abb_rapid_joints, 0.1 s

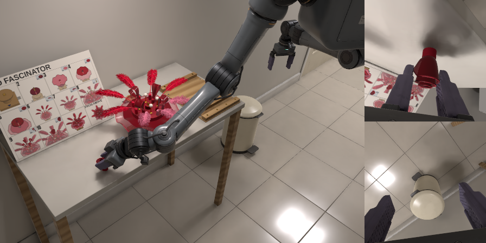R joints 16 -4 -14 73 4 -90 11, 509 -126 889, 0 0 -100, 0 100 0, 94. L joints 9 16 129 63 -41 -48 -30, 24 786 856, 38 59 -71, -89 45 -10, 35. Torso joints 606. Base. Camera -804 737 1703, 75 -21 -63, -23 -97 5
T_ROB_R: MoveAbsJ [15.6,-4.2,-14.4,73.5,4.1,-89.6,10.9], vmax, fine, tool0;
T_ROB_R: g_MoveTo 94.0;
T_ROB_L: MoveAbsJ [8.6,16.2,128.6,62.6,-40.5,-48.1,-29.7], vmax, fine, tool0;
T_ROB_L: g_MoveTo 34.7;
Set_torso [606.3];
Set_base [0.0,0.0,0.0];

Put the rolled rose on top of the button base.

T_ROB_R: MoveAbsJ [15.5,-4.2,-14.4,73.5,4.1,-89.5,10.9], vmax, fine, tool0;
T_ROB_L: MoveAbsJ [7.1,14.5,126.5,62.8,-42.1,-43.8,-34.2], vmax, fine, tool0;
T_ROB_L: g_MoveTo 33.8;
Set_base [-0.1,0.0,0.0];
